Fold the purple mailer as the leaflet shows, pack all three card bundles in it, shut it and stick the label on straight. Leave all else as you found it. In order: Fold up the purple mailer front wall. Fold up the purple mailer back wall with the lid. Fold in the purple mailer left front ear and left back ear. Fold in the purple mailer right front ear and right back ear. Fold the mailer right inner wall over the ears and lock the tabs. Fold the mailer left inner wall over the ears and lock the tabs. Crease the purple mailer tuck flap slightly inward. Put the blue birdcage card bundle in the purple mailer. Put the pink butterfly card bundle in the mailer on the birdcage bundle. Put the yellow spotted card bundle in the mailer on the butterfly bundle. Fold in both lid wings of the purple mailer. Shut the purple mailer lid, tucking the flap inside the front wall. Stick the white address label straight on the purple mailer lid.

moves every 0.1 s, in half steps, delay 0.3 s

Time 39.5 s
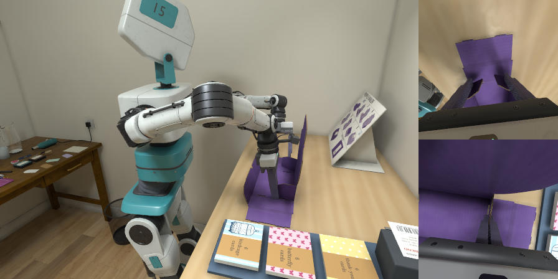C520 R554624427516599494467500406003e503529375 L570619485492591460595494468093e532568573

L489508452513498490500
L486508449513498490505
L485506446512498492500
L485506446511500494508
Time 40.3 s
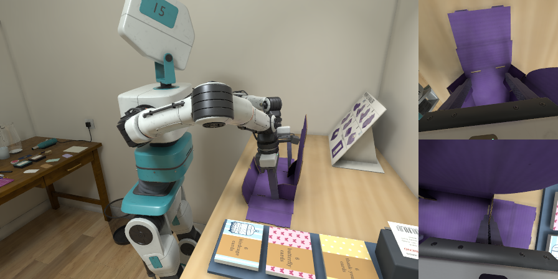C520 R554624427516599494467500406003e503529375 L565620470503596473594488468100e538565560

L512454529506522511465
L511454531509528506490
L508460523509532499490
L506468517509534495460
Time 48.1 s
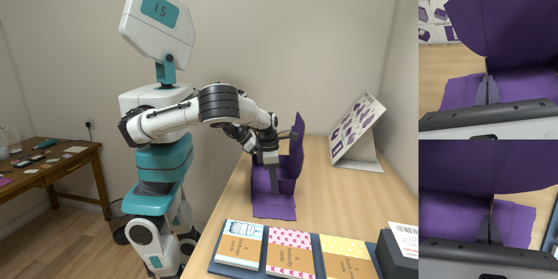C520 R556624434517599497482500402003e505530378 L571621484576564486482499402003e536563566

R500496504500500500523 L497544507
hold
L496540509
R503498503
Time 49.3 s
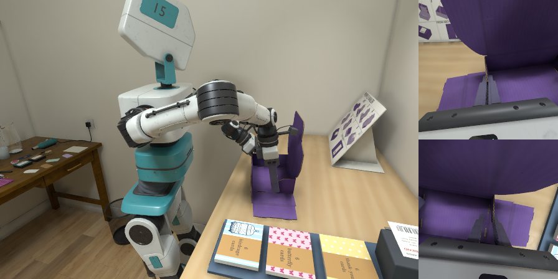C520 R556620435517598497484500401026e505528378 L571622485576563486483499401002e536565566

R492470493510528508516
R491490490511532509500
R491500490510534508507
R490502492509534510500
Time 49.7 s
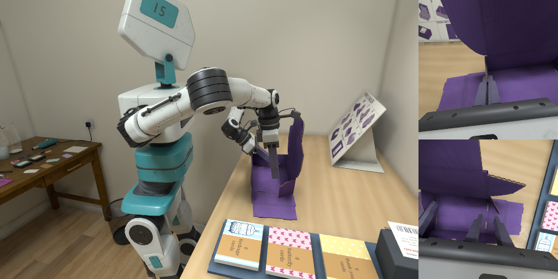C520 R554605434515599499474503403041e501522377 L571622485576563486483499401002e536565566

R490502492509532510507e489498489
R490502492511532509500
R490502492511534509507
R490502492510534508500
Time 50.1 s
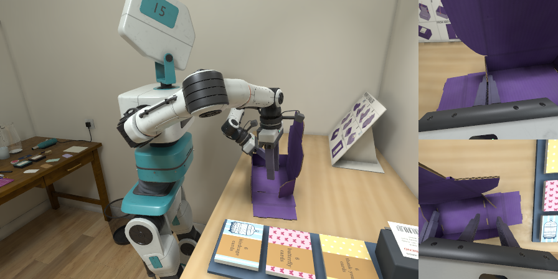C520 R552604432508600504450507413055e499522374 L571622485576563486483499401002e536565566

R490502492509534510507
R492502493509532510500
R493502491511532509507
R493500491511534509500
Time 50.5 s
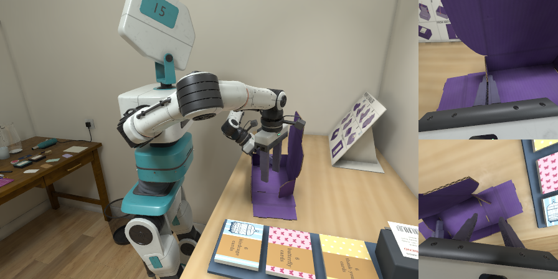C520 R549604430504599510429510430069e496523371 L571622485576563486483499401002e536565566

R490500492510534508507e483500484
R492502493510532508500e481498484
R492502493511532509508
R491502490509532510500
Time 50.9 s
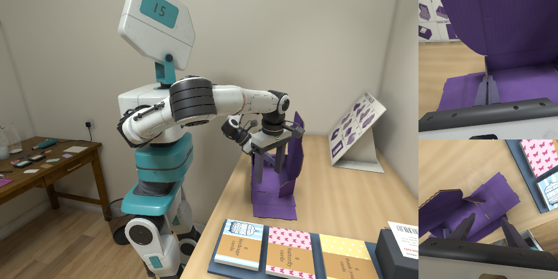C520 R547604428501598518413509451083e493525366 L571622485576563486483499401002e536565566

R492500493509534510507
R494500493510534508500
R492500493511532509507
R492500493511532509500
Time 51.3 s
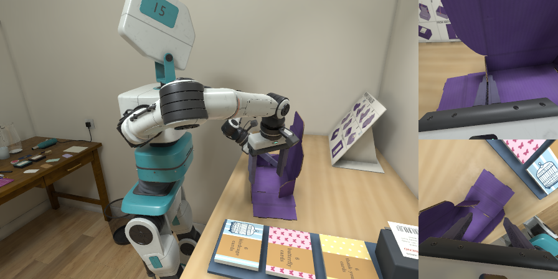C520 R544604426500597525403506475098e488525362 L571622485576563486483499401002e536564566

R495500491510534508507
R495500491509534510500
R493502491511532511507e474502485
R493502491511532509500
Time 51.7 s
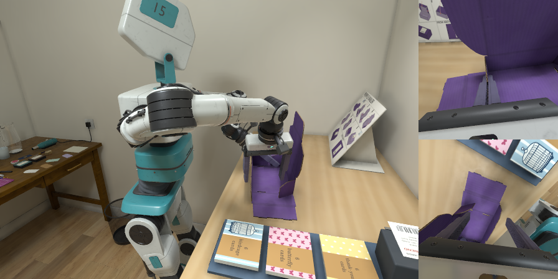C520 R542603424501594533400501502112e483527358 L571622485576563486483499401002e536564566

R495500491510532508506
R494500493510530508500e473520481
R496500494508528507500e477524482
R498502495504516506500
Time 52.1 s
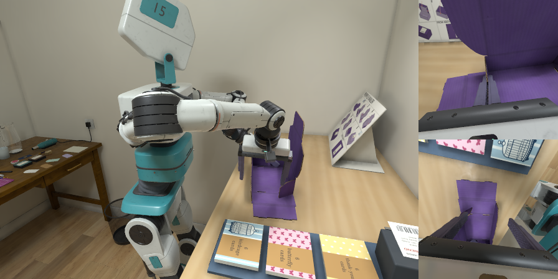C520 R540603422504592539403494524120e477528354 L571622485576563486483499401002e536565566

hold
R504502500500500500500
hold
R504502500
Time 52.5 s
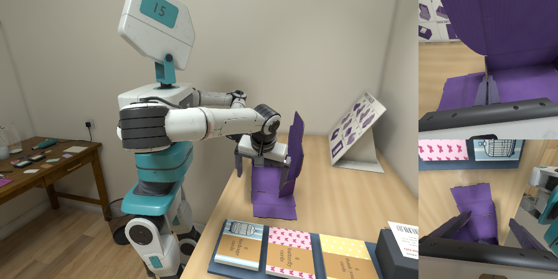C520 R538603421507590543410487541126e472532351 L571622485576563486483499401002e536565566

R517512496
R529524492500502500500
R529530492
R521534496
R512544498
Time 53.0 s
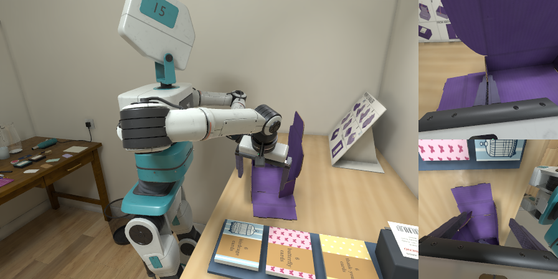C520 R540604421507590543410488541126e473532351 L571622485576563486483499401002e536565566

R509548499
R515538500500498500500
R523526503499496497500
R532514506500492496500
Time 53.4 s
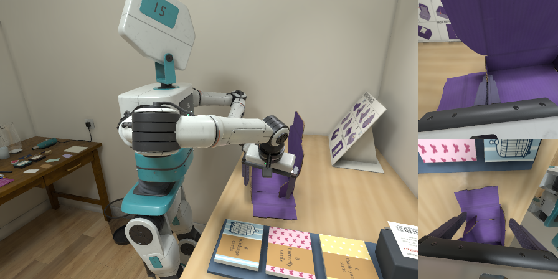C520 R544611419508590543410487542126e477535352 L571622485576563486483499401002e536565566

R534508512498488495500
R525504519495482491500
R515502528494478489500
R507502531494476489500
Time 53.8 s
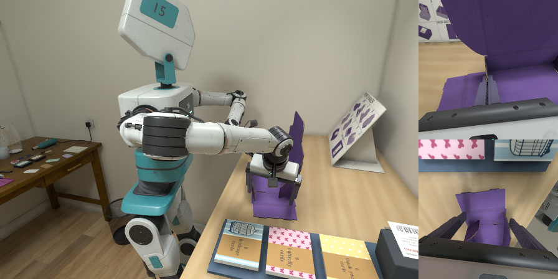C520 R548617420508590544408489539126e481537353 L571622485576563487483499401002e536565566

R502502531496476490500
R502502520498486495500
R503502508499496497500
hold
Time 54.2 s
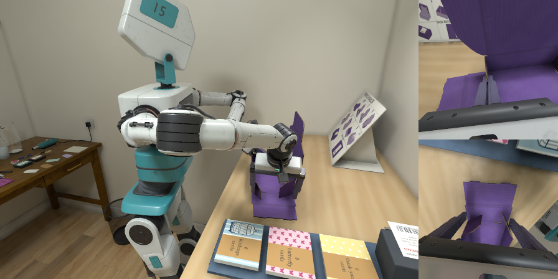C520 R551618425507591541403497523126e487537357 L571622485576563486483499401003e536565566

hold
hold
R504502500500502500466
hold
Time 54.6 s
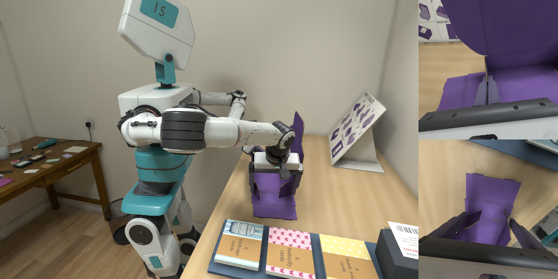C520 R551618428507591540401500516126e488537358 L571622485576563487483499401003e536565566

hold
hold
hold
hold
R506502502e504492506
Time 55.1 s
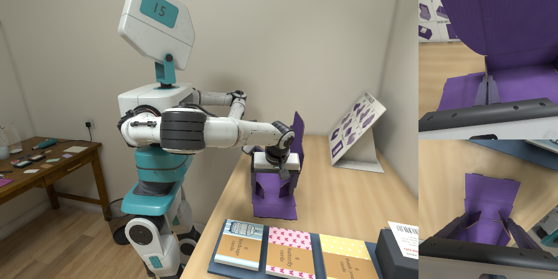C520 R551618428507591540401500517112e488537358 L571622485576563487483499401002e536565566

R508502518495500502500
R509504536488500504500
R509504547486500503503
R509504551484500502505
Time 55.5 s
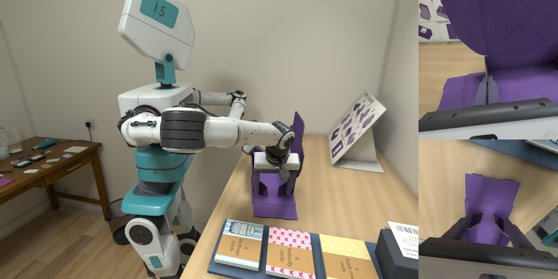C520 R551618428507591540401500517092e488536358 L571622485576563487483499401002e536565566

R510504554486500503500
R511506558488500504508
R509506553488500502500
R508502540491498501480
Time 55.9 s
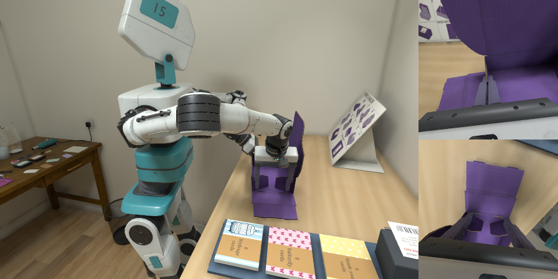C520 R552618435505595530401500517092e497531367 L571622485576563487483499401002e536565566

R503484508496494500500
R496466479498486499463
R492458462500476496500
R491460459498470495485e469484470
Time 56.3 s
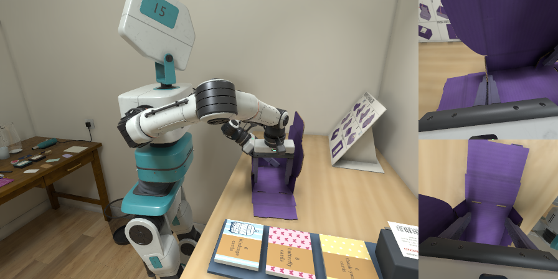C520 R554618446504598521401501516100e505527379 L571622485576563487483499401003e536565566

R492466460496466494500
R493474465495464496493
R495478465495464496500
R496482466495464496500
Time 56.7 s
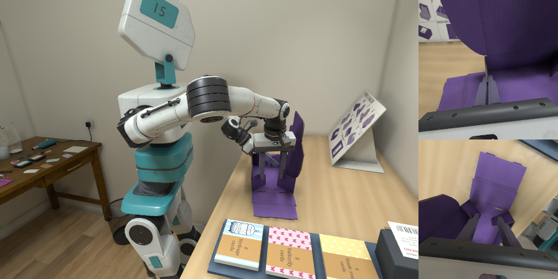C520 R552610439504598520400504500053e500525374 L571622485576563486483499401002e536565566

R498488467495464496500
R500496468495464496500
R502504468495464496500
R502508468497464497497
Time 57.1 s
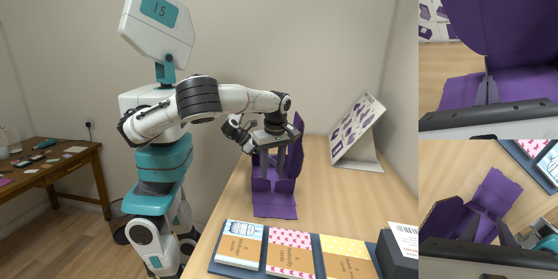C520 R550604431503598518404508472046e495524369 L571622485576563487483499401002e536565566

R503508467497464497500e490506487
R503506467495464496500
R502506468495464496500
R503508471497464497500
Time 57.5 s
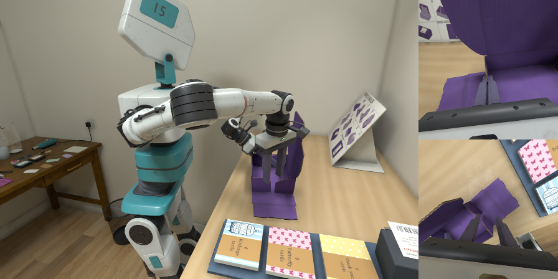C520 R550604424502599516416510447046e493527365 L571622485576563487483499401002e536565566

R504508469497464497500
R502508468495464496500
R502506468495464496500
R505508467495464496500
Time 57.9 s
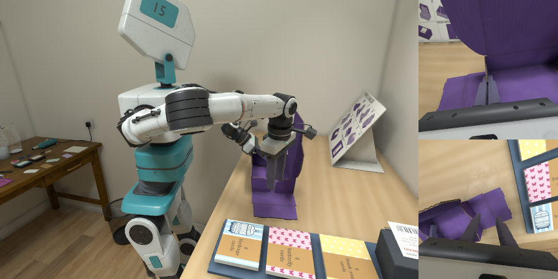C520 R550605417501599514434511425043e490529362 L571622485576563487483499401002e536564566

R504510469497464497500
R504514469497464497500
R503528471497468497500e492508493
R502544479497474497500
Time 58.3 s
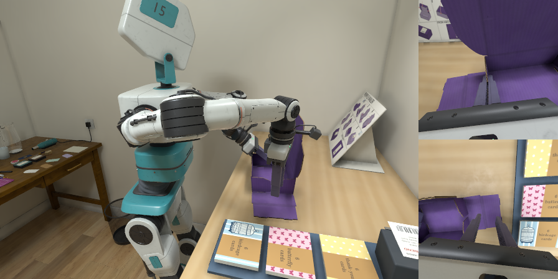C520 R550606411501599511455510411043e488531360 L571622485576563487483499401002e536564566

R503550488498486499500
R503550497
R504532502
hold
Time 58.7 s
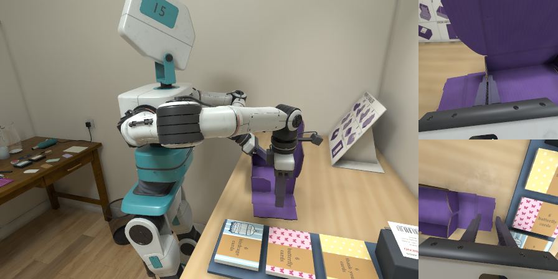C520 R550612404502600509482509402043e486534357 L571622485576563487483499401002e536565566

hold
hold
hold
hold
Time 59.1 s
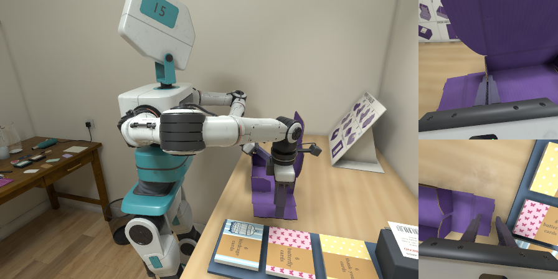C520 R550619403501600509483509402043e488537357 L571622485576563487483499401002e536565566

R504500502
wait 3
R503518503
R505534504
R503536503
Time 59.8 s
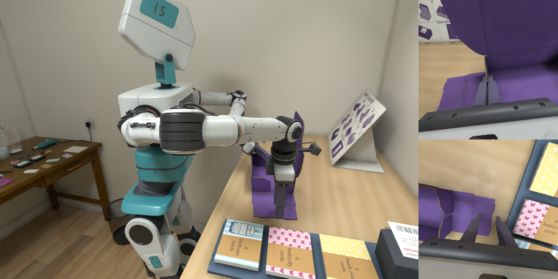C520 R550618403501600509483509402043e488537357 L571622485576563487483499401002e536565566

R504530506
R504518512
R504508517500500500500
R505508524
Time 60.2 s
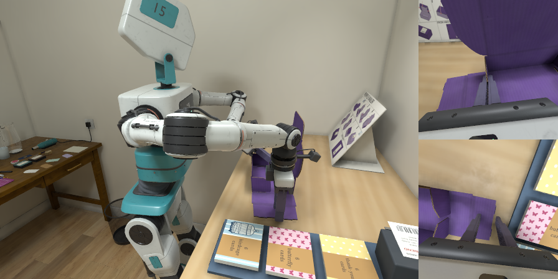C520 R550624404501600509483509402043e489539358 L571622485576563487483499401002e536565566

R505506524
R506504517 L498534506
hold
R506494517
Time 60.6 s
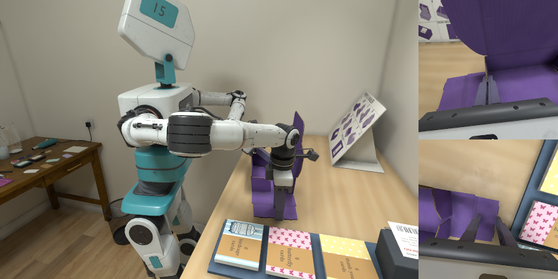C520 R550625406501600507483507402045e491539359 L571622485576563487483499401002e536565566

R505486519
R504478521
R505474524505498498508
R508470529e503482508
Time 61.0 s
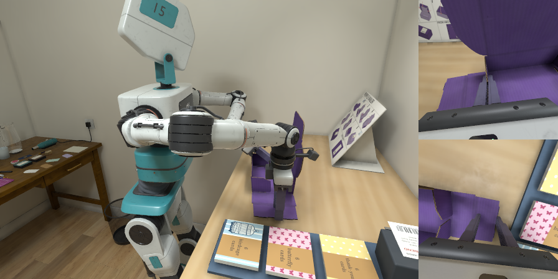C520 R551624407501600506483506402046e491539360 L571622485576563487483500401003e536565566

R508470533
R508472538
R508478538
R504496510
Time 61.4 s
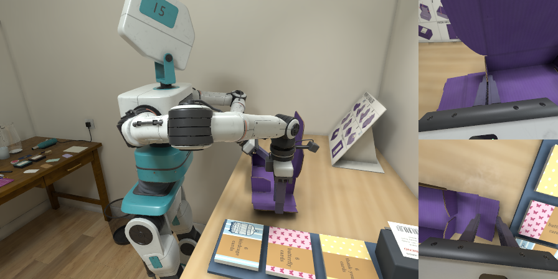C520 R551618408501600506483506402047e491536361 L571622485576563487483500401003e536565566

R498514480
R496524466506500500500
R498528469
R500534483
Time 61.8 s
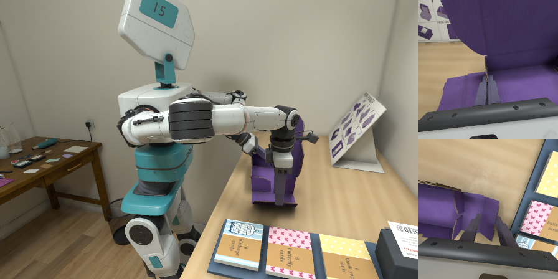C520 R551614410502600507483507402045e492533362 L571622485576563487483499401003e536565566

R502538494
R503532503
R506518513
R507500520
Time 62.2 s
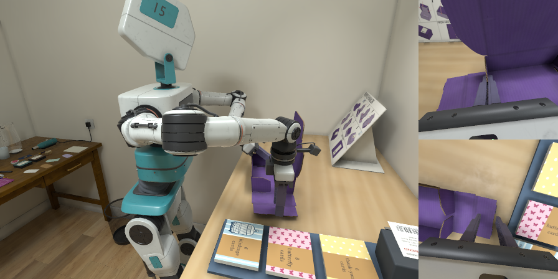C520 R550620405502600509483509402044e488537358 L571622485576563487483499401002e536565566

R507486525
R508470533e513478516
R510462545502500501495
R512464557
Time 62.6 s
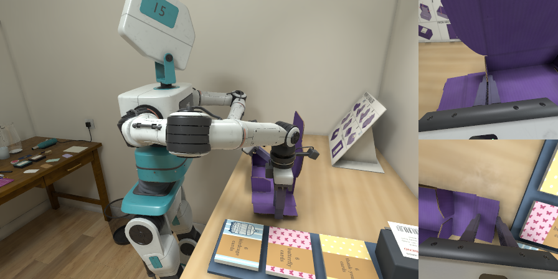C520 R551623407502600508483508402046e490539359 L571622485576563487483500401003e536565566

R513476564
R512496550503498499492 L498534506
R507506525500500500500 L498534506
R501512498493500501492 L498534506
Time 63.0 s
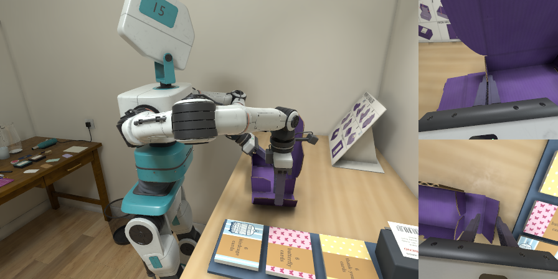C520 R552614415501600507483507402045e493534363 L571622485576563487483500401003e536564566

R499514482488500504500
R500508485490500503492
hold
R504502500500500500495
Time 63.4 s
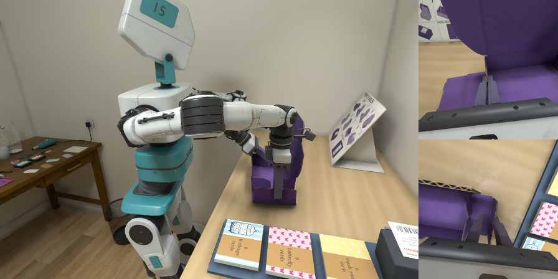C520 R552615419501600504483504402031e497533367 L571622485576563487483499401002e536565566

hold
R504504502500500500492
hold
R504502502500500500496
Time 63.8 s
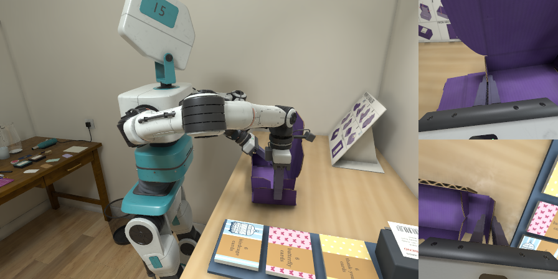C520 R552615416500600500483500401018e498532368 L571622485576563487483499401002e536565566

hold
R502502501500500500497
hold
hold
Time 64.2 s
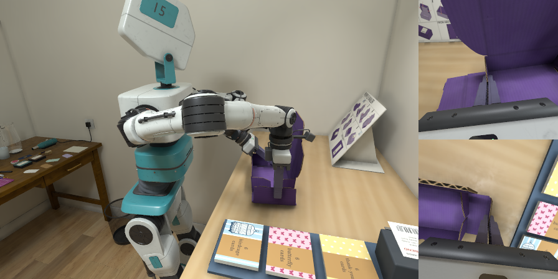C520 R552615417500600500483500401004e498532367 L571622485576563487483499401002e536565566

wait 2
R504484506
R506466513499500502500
R508456523497500501500
R509454532495500502500e515470532
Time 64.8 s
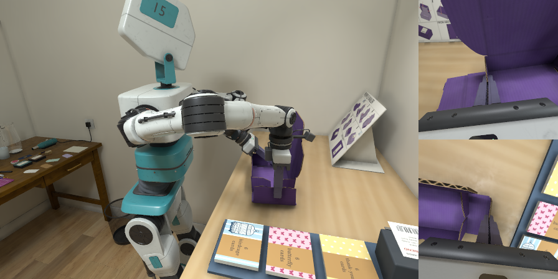C520 R552615417501600500483500401002e498532367 L571622485576563487483499401002e536565566

R509460541490500503500e524466548
R512468546486500503500
R512476550481500503500
R512484550481500503500
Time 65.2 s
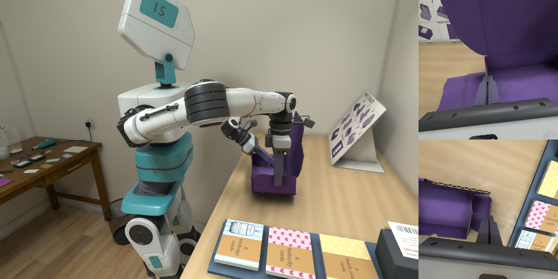C520 R553605421500600495483495402002e500527372 L571622485576563487483500401003e536565566

R511492548484500502500
R509498536490500503500
R504504506504500500500
R499508476519500497514
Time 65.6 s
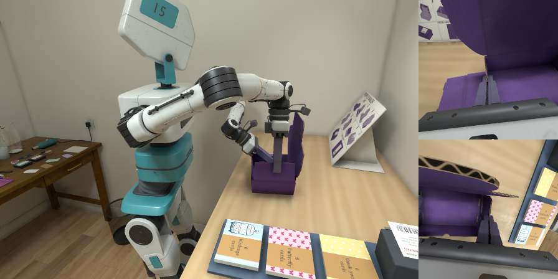C520 R554600430497598482483481403002e507522387 L571622485576563487484500401003e536565566

R496514457528500496500
R496518457530500495532
R497520464528500496500
R499516471522500498538
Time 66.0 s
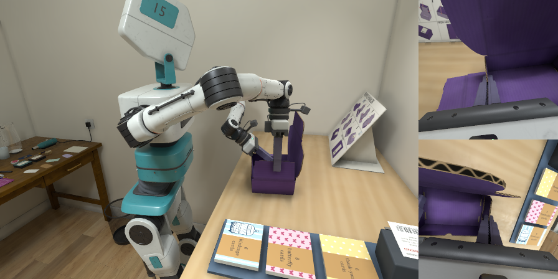C520 R554600430498599485483485403002e508522388 L571622485576563487483499401002e536565566

R501502477513500499500e473506465
R502486486
R500468489496500500500
R501460487493500501500
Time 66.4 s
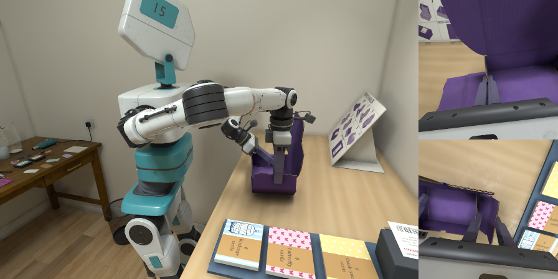C520 R553603423501600504483504402040e499528371 L571622485576563487483499401002e536565566

R502468484493500501500
R500482474
R495496455497500501500
R493504439
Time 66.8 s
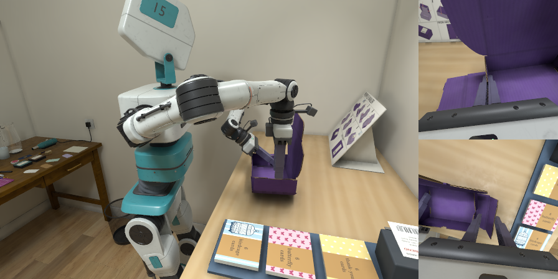C520 R553596420501600502483502401040e496525369 L571622485576563487483499401002e536565566

R493508437
R495508448
R499506471
hold
